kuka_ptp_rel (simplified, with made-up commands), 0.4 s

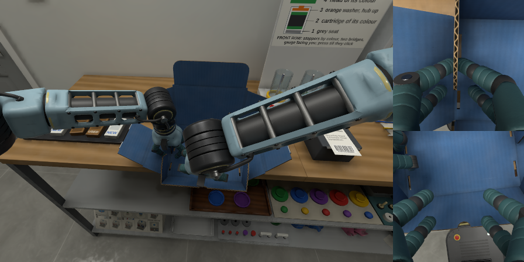R joints 125 12 -116 120 -96 64 26, 417 6 942, 45 2 -89, -13 -99 -9, 55, tips 18 -35 131, 19 36 131, -19 36 132, -19 -37 132. L joints 99 33 -108 97 -96 70 -25, 525 115 875, 22 0 -98, -1 -100 0, 0, tips 19 4 130, 19 -9 131, -19 -22 131, -19 20 131. Torso joints 646. Base. Camera 135 5 1350, 71 5 -70, 7 -100 0

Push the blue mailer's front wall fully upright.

R: PTP_REL {A1 -5.71, A2 -15.94, A3 -0.60, A4 -1.83, A5 -8.13, A6 1.77, A7 22.97}
R: GRIP(54.5)
L: PTP_REL {A1 -0.04, A2 -0.09, A3 0.01, A4 -0.16, A5 0.04, A6 0.00, A7 -0.07}
L: GRIP(0.2)
